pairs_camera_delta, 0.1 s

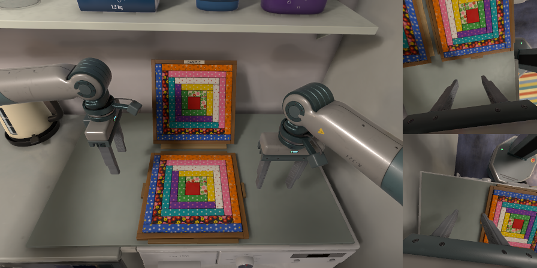R 194 130 623, -3 72 70, -100 0 -3, 70. L -238 71 670, -3 72 69, 2 70 -72, 70. Base. Camera 1492, 2 -72 -70

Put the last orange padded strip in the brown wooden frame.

done
